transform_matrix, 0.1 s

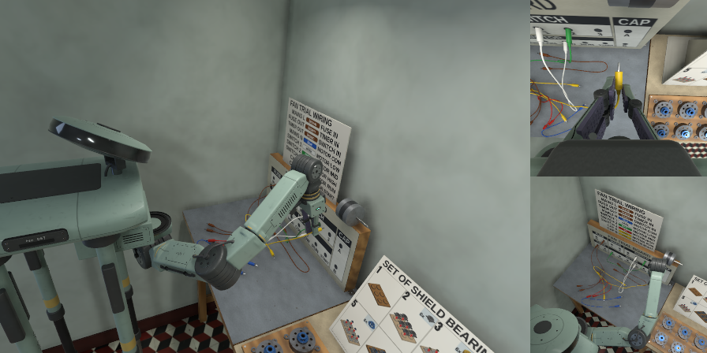R 711 -225 260, 26 2 -97, 2 -100 -1, 11. Base. Camera 185 -874 867, 40 79 -46, 90 -42 7
matrix: 0.966 0.023 0.259 0.711 0.019 -1.000 0.016 -0.225 0.259 -0.011 -0.966 0.260; gripper: 0.011
base: 0.000 0.000 0.000

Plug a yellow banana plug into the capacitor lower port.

matrix: 0.977 -0.012 0.215 0.744 -0.012 -1.000 -0.001 -0.240 0.215 -0.002 -0.977 0.205; gripper: 0.000
